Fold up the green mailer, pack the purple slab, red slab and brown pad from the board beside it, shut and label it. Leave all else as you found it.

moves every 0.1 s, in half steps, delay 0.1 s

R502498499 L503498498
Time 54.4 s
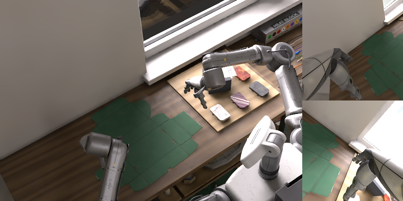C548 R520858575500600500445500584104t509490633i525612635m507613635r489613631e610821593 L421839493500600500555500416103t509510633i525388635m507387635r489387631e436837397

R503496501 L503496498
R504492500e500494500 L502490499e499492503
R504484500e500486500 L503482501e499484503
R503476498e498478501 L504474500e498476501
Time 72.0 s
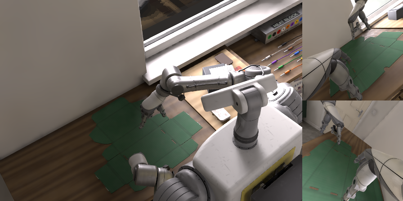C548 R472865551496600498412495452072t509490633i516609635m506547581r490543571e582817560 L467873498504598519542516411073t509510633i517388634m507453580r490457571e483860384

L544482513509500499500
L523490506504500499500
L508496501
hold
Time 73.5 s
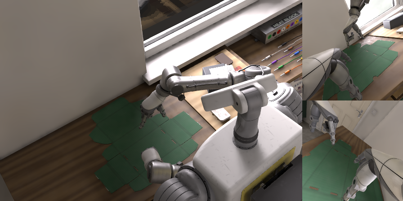C548 R472868551496600497412495452072t509490633i516609635m506547581r490543571e582818559 L475873500504597524541520411071t509509633i517389634m507453580r490457571e489861384

R501566498 L501564498t502490501i500513501
L501524498t502490500i500511500
Lt502491500i500509497
Lt502491497i500509493
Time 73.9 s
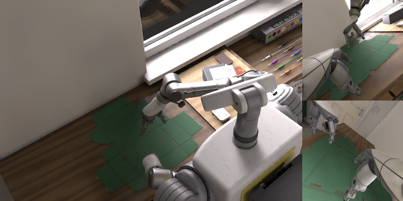C548 R472877551496600497412495452072t509490633i516609635m506547581r490543571e581822557 L475881500504597524542520411050t511496634i517406635m507453580r490457571e491860381

R501498498 Lt502491494i499510491
Lt503490491i500509491
R499498497 Lt502490491i500509495
R497498497 Lt502490494i501509498
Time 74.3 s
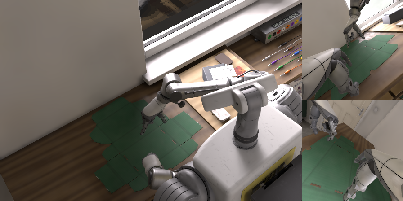C548 R472877551496600497412495452072t509490633i516609635m506547581r490543571e581822557 L475881500504597524542520411031t514483625i516419624m507453580r490457571e491860381

Lt502491497i501503499
Li500503499
Lt500496500i500503500
Lt499505502i500501500
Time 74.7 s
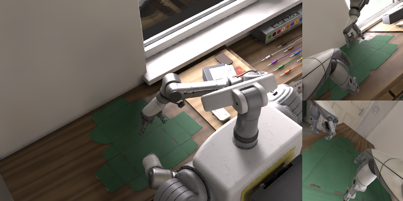C548 R471877551496600497412495452072t509490633i516609635m506547581r490543571e581822557 L475881500504597524542520411019t516475622i517424623m507453580r490457571e491860381

Lt499499499i501509498m500500498r500500499
R505512498 L503498497t500498499i500501500m499500500r499500500
R510536495 L506498496t501493498i501504499m499500500
R510546495 L506500496t500497500i499497501m500500501r500500501
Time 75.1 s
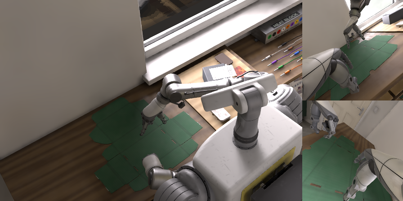C548 R472880551496600497412495452072t509490633i516609635m506547581r490543571e581823556 L476881500504597524541520411016t516473622i518428623m506453580r489457571e492860381

R506540496 L506500496
R503528497 L506500496
R501516498 Li500499500
R501508498
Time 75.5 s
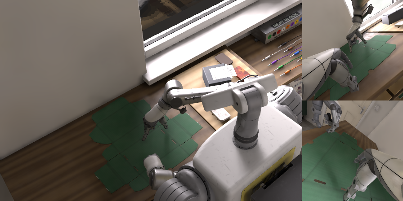C548 R473887551496600497412495452072t509490633i516609635m506547581r490543571e581826554 L477882500504597524541520411016t516472622i517426624m507453580r489457572e492860381

R501502498
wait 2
R501500498
R501506498
R501512498
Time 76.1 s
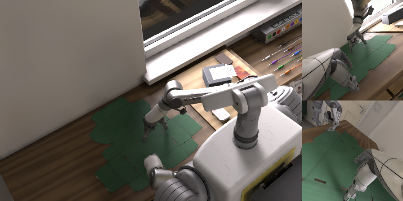C548 R473888551496600497412495452072t509490633i516609635m506547581r490543571e581826553 L477882500504597524542520411016t516472622i518426624m507453580r489457572e492860381

R501512498
R501512498
R503516499499502502500
R503518499
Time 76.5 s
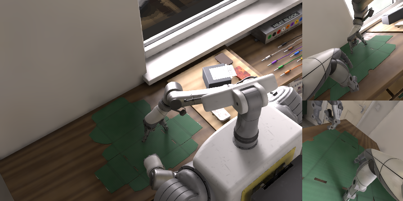C548 R473890550496600498412495452074t508488632i516609635m506547581r490543571e580827553 L477881499504597524541520411016t516472622i518426624m507453580r489457572e492860381

Rt500503501
hold
Rt501505502
Ri500503499
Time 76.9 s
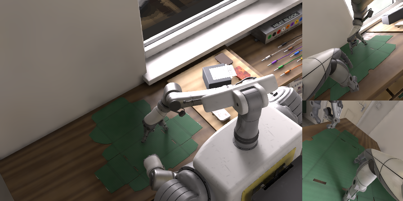C548 R472890550497600499412497453075t508487632i516610635m506547581r490543571e580827553 L476882499504597524542520411016t516472622i518426624m507453580r489457572e492860381

R506518500t501506502
R506522500i500504499
R506526500t501507502
R508528501i500503499
Rt501509503
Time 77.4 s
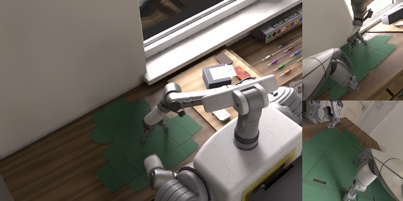C548 R472890550498600500412498453078t508486632i516613634m506547581r490543571e579827553 L477881499504597524541521411016t516472622i518426624m507453580r489457572e492860381

R508528501t501510503
R508528501
Rt502511503
Ri500499500
Rt502512503
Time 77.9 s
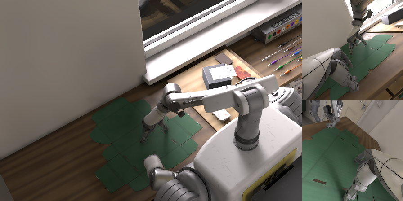C548 R472890550498600500412499453077t508487632i517614634m506547581r490543571e579827553 L477881499504597524541521411016t516472622i518426624m507453580r489457572e492860381

Rt502513504
R508530501
R508530501494498504500t502514504i499498501
R506530500496498499500t502514504i499497501
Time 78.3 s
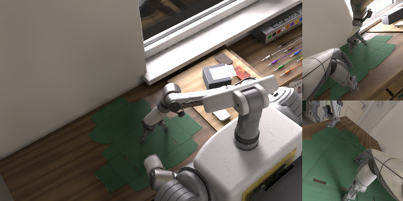C548 R472890551499600500411499453077t508487632i517614633m506547581r490543571e578826553 L477881499504597524541521411016t516472622i518426624m507453580r489457572e492860381

R504530499496498499500t502514504
R505530498i500494502
Ri500493502
R504532499t502513504
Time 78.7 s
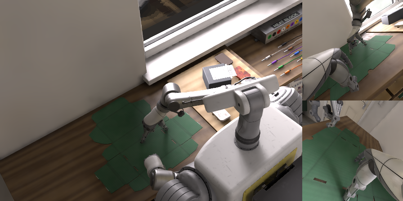C548 R473890551500600501412500453076t509489633i516616633m506547581r490543571e578826553 L477881499504597524541520411016t516472622i518426624m507453580r489457572e492860381

Ri500492503
R506532500498500499500t502514504
Rt502515504i501491503
hold
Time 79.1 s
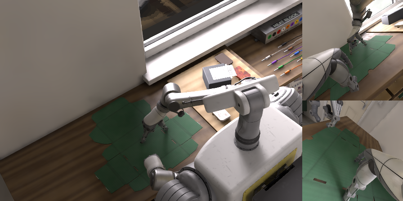C548 R472890551500600501412500453076t509489632i516615633m506547581r490543571e578826553 L477881499504597524541521411016t516472622i518426624m507453580r489457572e492860381

Rt502515504i501490503
Rt502516504 L499522502
Ri500489503 L499556502
Ri500488503 L497562501
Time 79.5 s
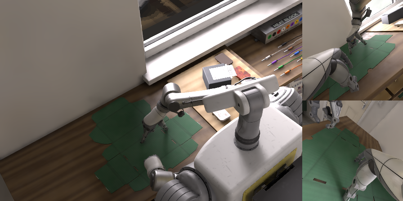C548 R472890551499600501412500453076t509488632i516615633m506547581r490543571e578826553 L477887499504597524541520411016t516472622i518426624m507453580r489457572e493860380

Ri501487504 L497540503
Rt502517504i501485504 L496516505
Ri501484504 L495506507
Rt502518504i501483504 L492502510
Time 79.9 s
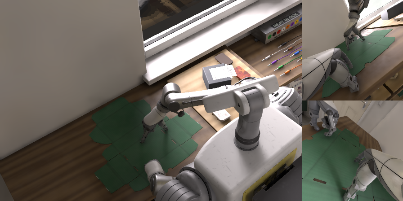C548 R472890551499600501412500453077t508488632i516614633m506547581r490543571e578826553 L476892500504597524541520411016t516472622i518426624m507453580r489457572e494860380

L488502515
Rt503519504 L488502517
Rt503520504 L487504512502498501500
R506534500 L490500509t501495500
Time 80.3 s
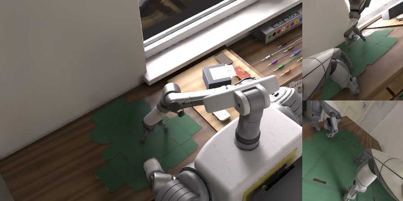C548 R472890551499600501412500453077t508488632i516614633m506547581r490543571e578826553 L475891502504597524542521412022t515478622i518426624m507453580r489457572e493861382

L492492506t501493500
Rt503521504 L491484507t502491500
Rt503521505i502484504 L490474509t502490499
Rt503522505 L489468513t502488498
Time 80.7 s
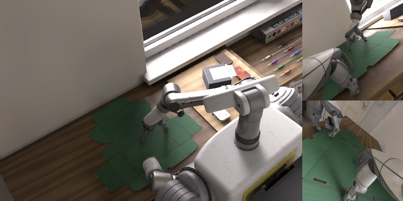C548 R472890551499600501412500453076t508488632i515614633m506547581r490543571e578826553 L474889503504597525542521412023t515479624i518426624m507453580r489457572e492861383

Ri503484504 L488464517t503487497
Rt503522505 L484464522t502492498
Rt503522505 L483466524t500502500
Rt503522505i503483505 L480470527t499505501
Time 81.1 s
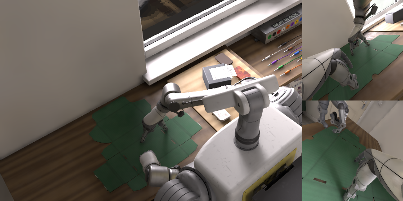C548 R472890551499600501411500454075t509489633i515614633m506547581r490543571e578826553 L471881507504597525542521412012t517468621i518426624m507453580r489457572e488861388

L477476530
Rt503522505i503483505 L478486533495502502500e465500541
Ri504483504 L483498536490502505500e456496548
Rt503521504 L482506540488500509500e445492548
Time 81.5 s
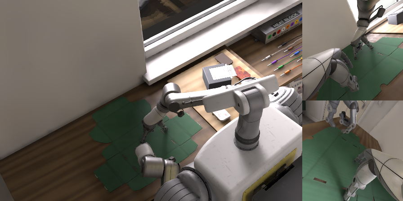C548 R472890551499600501411500454075t509490633i516614634m506547581r490543571e578826553 L467878513502598522541519411016t516472622i518426624m507453580r489457572e481861397

L477506543492500512500e449492548
L473508539493500513500e466494541
L473512535496500511500e479494535
L477516528
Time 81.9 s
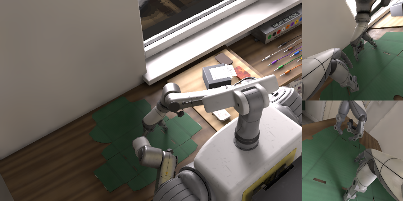C548 R472890551499600501411500454076t509489633i516614633m506547581r490543571e578826553 L462880521494598516540517410016t516472622i518426624m507453580r489457572e473859406

L481516523
L488514515
L495508509
Rt503522505 L505496493
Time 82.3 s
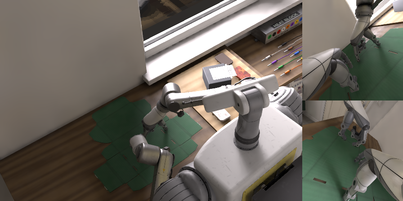C548 R472890551499600501411500454076t509489633i516614633m506547581r490543571e578826553 L459883524493598516539518410016t516472622i518426624m507453580r489457572e472859409

Rt503523505 L517480476
L528478463
L534484457
L526496450500504500500
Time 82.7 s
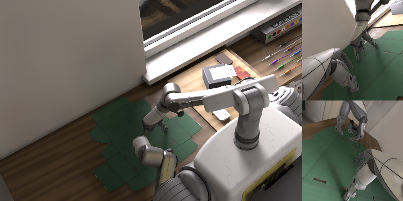C548 R472890551499600501411500454075t509490633i516614633m506547581r490543571e578826553 L464879518493598517539518410016t516472622i518426624m507453580r489457572e475860403

L512506441498512499500
Rt503521504 L501510449498514499500
hold
L499502496
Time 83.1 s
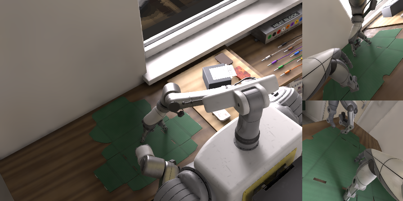C548 R472890551499600501411500454075t509489633i516614633m506547581r490543571e578826553 L466880508494598517533518407016t516472622i518426624m507453580r489457572e474859393

hold
hold
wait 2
L497502503
hold
